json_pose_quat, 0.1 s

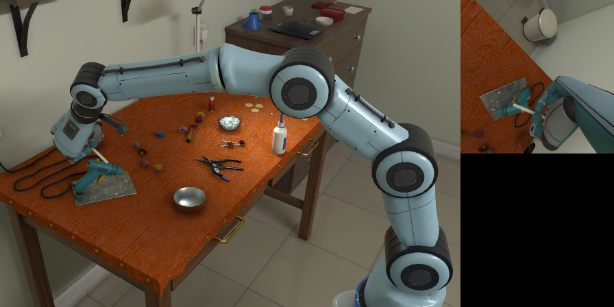R 696 680 151, 74 -22 -64, -27 77 -57, 0, tips 21 44 128, 22 63 130, 8 52 81, -12 49 72, -26 48 65. Camera -360 583 803, 81 -21 -54, -22 -97 4
{"arm": {"position": [0.696, 0.680, 0.151], "rotation": [0.357, -0.250, 0.871, -0.227], "gripper": 0.000, "thumb": [0.021, 0.044, 0.128], "index": [0.022, 0.063, 0.130], "middle": [0.008, 0.052, 0.081], "ring": [-0.012, 0.049, 0.072], "little": [-0.026, 0.048, 0.065]}}

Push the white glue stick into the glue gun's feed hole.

{"arm": {"position": [0.691, 0.713, 0.150], "rotation": [0.405, -0.318, 0.821, -0.249], "thumb": [0.021, 0.047, 0.127], "index": [0.023, 0.060, 0.128], "little": [-0.025, 0.048, 0.065]}}
